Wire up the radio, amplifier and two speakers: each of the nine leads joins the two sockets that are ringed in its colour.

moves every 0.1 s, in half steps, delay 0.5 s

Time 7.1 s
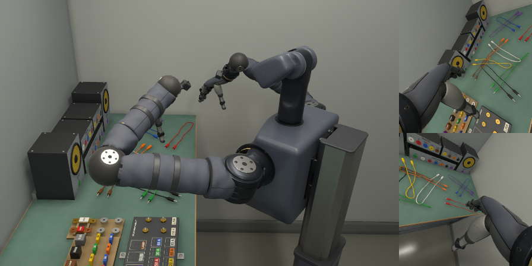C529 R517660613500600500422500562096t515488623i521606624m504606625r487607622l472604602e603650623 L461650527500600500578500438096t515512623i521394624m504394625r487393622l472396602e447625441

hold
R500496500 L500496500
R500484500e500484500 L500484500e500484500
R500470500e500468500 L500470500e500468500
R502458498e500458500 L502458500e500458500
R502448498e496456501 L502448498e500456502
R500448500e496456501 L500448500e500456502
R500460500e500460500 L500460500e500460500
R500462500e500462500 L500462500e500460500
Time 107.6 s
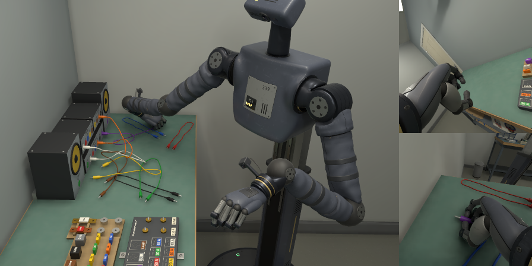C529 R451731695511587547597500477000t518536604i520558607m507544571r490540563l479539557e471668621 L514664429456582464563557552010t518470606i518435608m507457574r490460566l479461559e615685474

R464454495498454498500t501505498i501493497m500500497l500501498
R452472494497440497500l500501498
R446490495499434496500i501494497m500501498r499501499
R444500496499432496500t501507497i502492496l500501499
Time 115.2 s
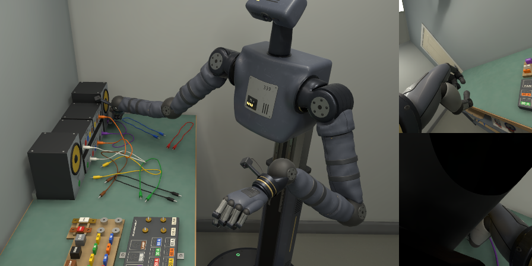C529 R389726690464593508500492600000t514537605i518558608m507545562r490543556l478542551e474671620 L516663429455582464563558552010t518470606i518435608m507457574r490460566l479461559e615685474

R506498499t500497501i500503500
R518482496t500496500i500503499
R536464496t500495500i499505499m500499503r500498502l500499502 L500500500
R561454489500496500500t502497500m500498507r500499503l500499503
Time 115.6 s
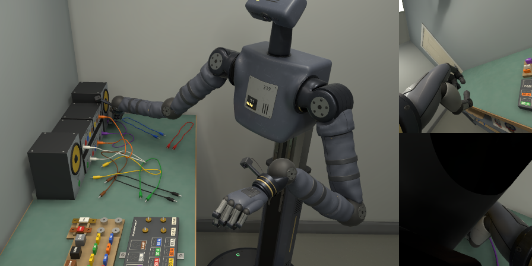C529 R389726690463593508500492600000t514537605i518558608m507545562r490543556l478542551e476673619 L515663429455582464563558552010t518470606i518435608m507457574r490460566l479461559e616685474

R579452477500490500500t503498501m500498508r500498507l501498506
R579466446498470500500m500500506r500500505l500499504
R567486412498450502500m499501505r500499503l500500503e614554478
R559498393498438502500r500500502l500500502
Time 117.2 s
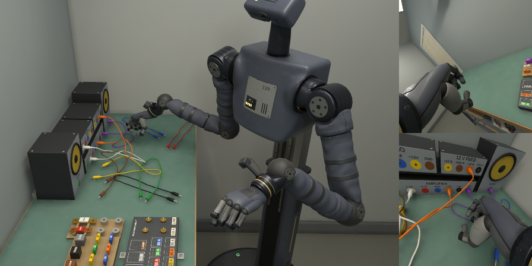C529 R432714632477591466411495545010t517529606i517565608m506543574r490540566l479539559e542690617 L515664429456582464563557552010t518470606i518435608m507457574r490460566l479461559e615685474

R555504386495436495500e465474548
R553502386495436497500
R553500386497436497500
R555500386497436495500
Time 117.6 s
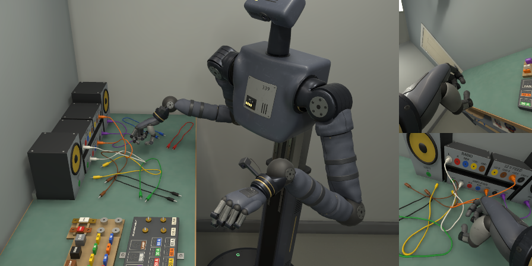C529 R445714608497591458400496499010t517530606i517565608m506543574r490540566l479539560e549676640 L515664429455582464563558552010t518470606i518435608m507457574r490460566l479461559e615685474

R555502386497436495500
R554502388499436496500e408522481
R551504393499440496500
R538518420499456496500
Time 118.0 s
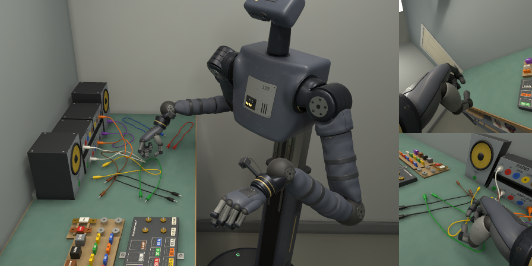C529 R458714583519589460412498453010t517530606i517565608m506543574r490540566l479539560e540673648 L514664429456582464563557552010t518470606i518435608m507457574r490460566l479461559e615685474

R521532455500474498500
R508528482500488498500
R503512495
R500502500500500500500
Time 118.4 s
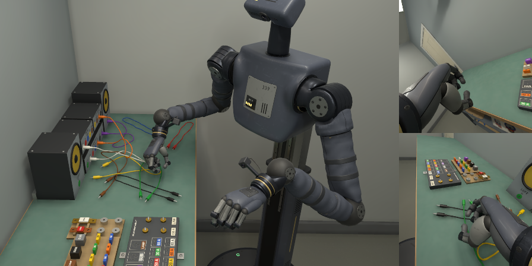C529 R471714559539588473443499418010t517530606i517565608m506543574r490540566l479539560e521677645 L514664429456582464563557552010t518470606i518435608m507457574r490460566l479461559e615685474

hold
hold
hold
R509512496500504500500
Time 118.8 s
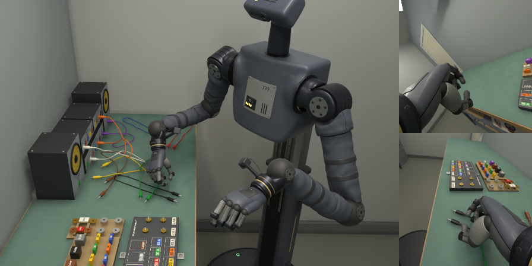C529 R475719550544587480459500409010t517530606i517565608m506543574r490540566l479539560e516679641 L514664429456582464563557552010t518470606i518435608m507457574r490460566l479461559e615685474

R521526491500508500500
R528538488500508500500
R528544488500508500500
R521542491
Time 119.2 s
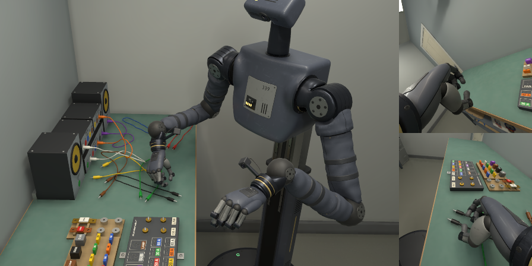C529 R475719550544587480459500409010t517530606i517565608m506543574r490540566l479539560e516679641 L514664429456582464563557552010t518470606i518435608m507457574r490460566l479461559e615685474

R509534496
R503520497
R500506498500502500500
hold
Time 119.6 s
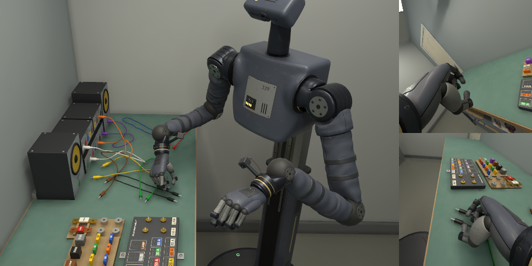C529 R480725548543587478454500411010t517530606i517565608m506543574r490540566l479539560e523681639 L515664429456582464563557552010t518470606i518435608m507457574r490460566l479461559e615685474

Rt500500501
hold
R500502500i500499501
R500490500500502500500
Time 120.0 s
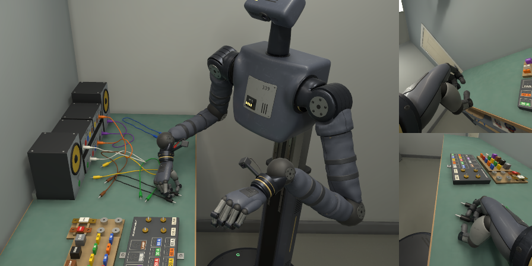C529 R482730548543587477453500412010t517529606i518565607m506543574r490540566l479539560e524682638 L515663429455582463563558552010t518470606i518435608m507457574r490460566l479461559e615685474

R498480500500508500500
R491484504500526500500e540502494
R487498507500538500500
R493514504500528500500i500500499
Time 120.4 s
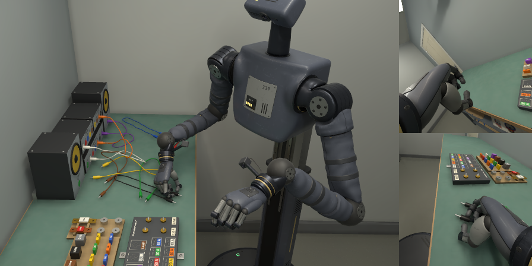C529 R481730547543587477452500412010t518529606i518565607m506543574r490540566l479539560e524682638 L515664429456582464563558552010t518470606i518435608m507457574r490460566l479461559e615685474

R496522501
R498516498500502500500
R498506500
hold
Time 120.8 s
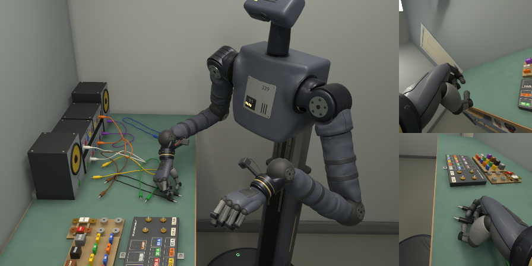C529 R480728548539587471441500419010t517529607i518564608m506543574r490540566l479539560e532682637 L514664429456582464563557552010t518470606i518435608m507457574r490460566l479461559e615685474

hold
hold
R504502499500492500500
R509500496500482500500t498501500
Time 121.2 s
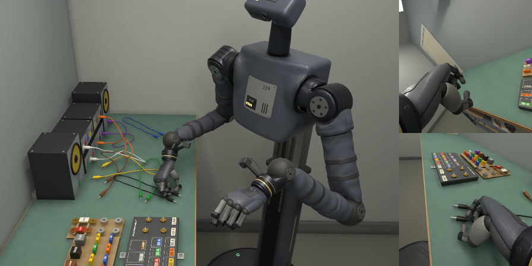C529 R479730548537587468435500424010t518529607i518564607m506543574r490540566l479539560e534682636 L515663429455582464563558552010t518470606i518435608m507457574r490460566l479461559e615685474

R511502496500480500500i500500501
R509504496500482500500
R508506498t500499501
hold
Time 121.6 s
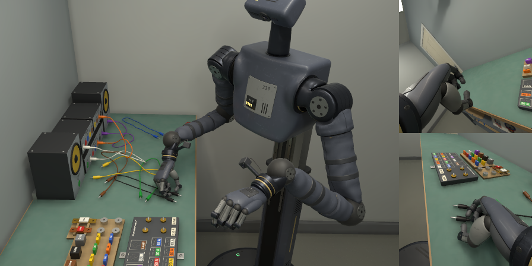C529 R479730548537587468434500425010t518529606i518564607m506543574r490540566l479539560e534682636 L515664429455582464563558552010t518470606i518435608m507457574r490460566l479461559e615685474

hold
Ri500500499
Rt501498502
hold
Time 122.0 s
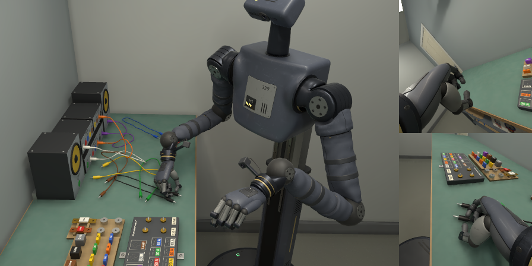C529 R481730548540588473445500416008t516530606i518564608m506543574r490540566l479539560e528682638 L514664429456582464563557552010t518470606i518435608m507457574r490460566l479461559e615685474

Rt502497502
hold
hold
Rt501497503i500500501
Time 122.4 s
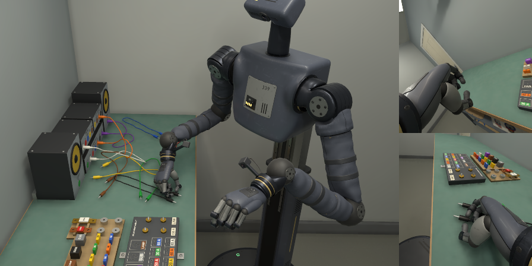C529 R481730548540587473445500416008t516531605i518564608m506543574r490540566l479539560e528682638 L514664429456582464563558552010t518470606i518435608m507457574r490460566l479461559e615685474

hold
Rt500496503
R503504497t499503501i500495500
R503504495t499504500
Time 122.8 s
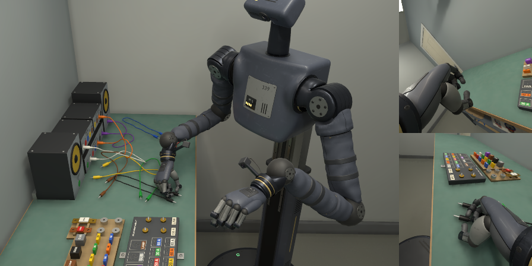C529 R481731548540587473445500416009t518530606i518564607m506544574r490540566l479539560e528682638 L514664429456582464563557552010t518470606i518435608m507457574r490460566l479461559e615685474

R503506495i501495500
Rt500504500i501495500
Ri501495500
Rt500503500i499500500
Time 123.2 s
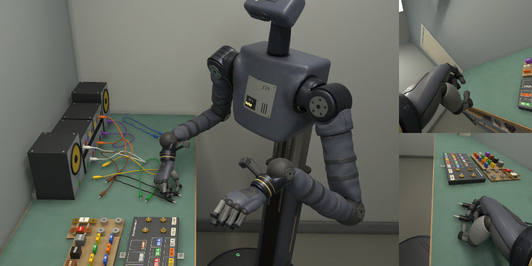C529 R481730547540587473445500416009t518530606i518564608m506544574r490540566l479539560e528682638 L514664429456582464563557552010t518470606i518435608m507457574r490460566l479461559e615685474

R502506498500498500500t500504498i501495497m500500499l500500499
Rt501511494i502489493m500500497r500500497l501500497
R500492498t501517491i503483490
R500466498m500500497r500500497l501501497
